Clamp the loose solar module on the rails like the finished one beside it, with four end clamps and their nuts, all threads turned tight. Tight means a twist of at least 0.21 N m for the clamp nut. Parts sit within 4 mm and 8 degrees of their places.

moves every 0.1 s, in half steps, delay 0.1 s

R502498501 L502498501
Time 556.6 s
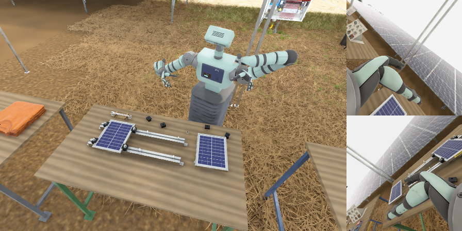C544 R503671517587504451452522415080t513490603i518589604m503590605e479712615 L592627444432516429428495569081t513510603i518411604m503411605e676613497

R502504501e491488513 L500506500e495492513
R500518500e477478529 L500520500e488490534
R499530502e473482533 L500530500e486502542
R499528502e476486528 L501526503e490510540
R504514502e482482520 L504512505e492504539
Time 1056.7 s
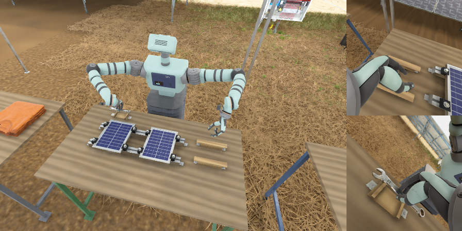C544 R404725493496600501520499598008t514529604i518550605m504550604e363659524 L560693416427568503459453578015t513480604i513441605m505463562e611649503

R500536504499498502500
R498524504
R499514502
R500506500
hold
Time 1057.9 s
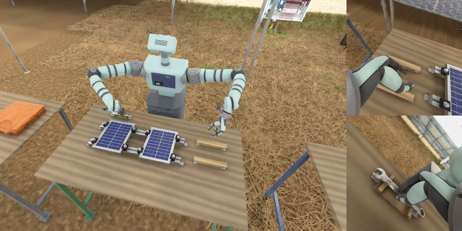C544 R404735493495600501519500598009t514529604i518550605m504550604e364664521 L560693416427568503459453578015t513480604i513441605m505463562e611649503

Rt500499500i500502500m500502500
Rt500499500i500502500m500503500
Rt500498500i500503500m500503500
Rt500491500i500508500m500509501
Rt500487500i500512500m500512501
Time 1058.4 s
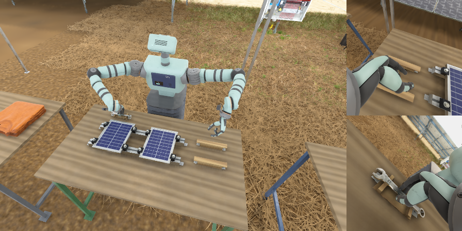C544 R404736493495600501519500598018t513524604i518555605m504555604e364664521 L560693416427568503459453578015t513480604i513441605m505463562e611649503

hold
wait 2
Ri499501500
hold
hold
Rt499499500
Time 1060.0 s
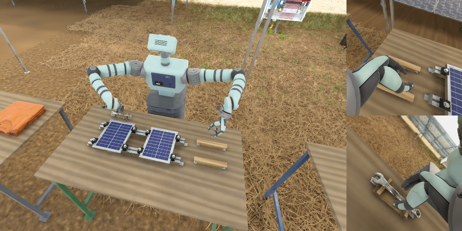C544 R403729493493600500520501598040t512513604i517565605m504565605e363661523 L560693416427568503459453578015t513480604i513441605m505463562e611649503

R454422505488508518500
R445432504488508523500
R439444503486508526500
R436454504485508528500
R435462503485508531500
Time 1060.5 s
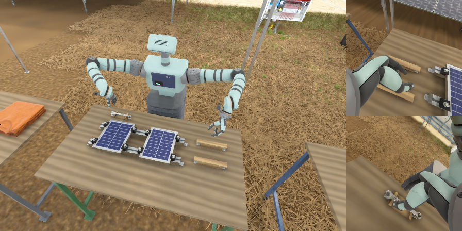C544 R389711493474596489525518595040t512513604i517565605m504565605e361650535 L560693416427568503459453578015t513480604i513441605m505463562e611649503

R432464504485508531500
R430464503487506532500
R428462502489504533500
R428464502489502533500
R430466503489502533500
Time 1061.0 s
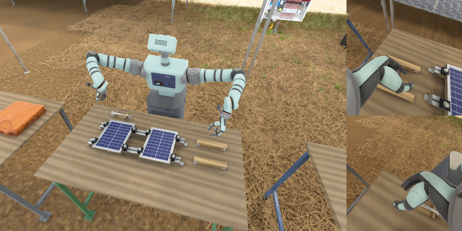C544 R367699493445581479522538590040t512513604i517565605m504565605e360645546 L560693416427568503459453578015t513480604i513441605m505463562e611649503

R442470502492502527500
R460478503496502520500
R478486502498500512500
hold
R499498502499500502500
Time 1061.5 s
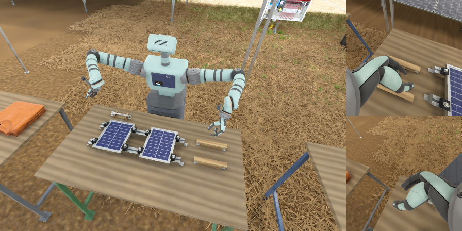C544 R355694493432569475515546587040t512513604i517565605m504565605e360644549 L560693416427568503459453578015t513480604i513441605m505463562e611649503

hold
hold
hold
hold
hold
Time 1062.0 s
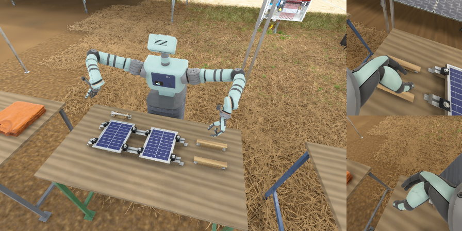C544 R355694493431568475515547587040t512513604i517565605m504565605e360644549 L560693416427568503459453578015t513480604i513441605m505463562e611649503

hold
hold
hold
hold
hold
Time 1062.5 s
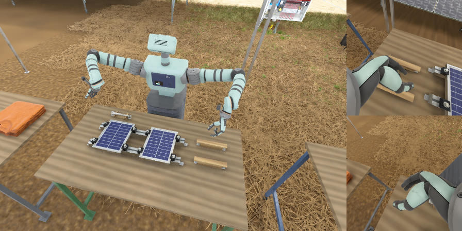C544 R355694493431568475515547587040t512513604i517565605m504565605e360644549 L560693416427568503459453578015t513480604i513441605m505463562e611649503

done
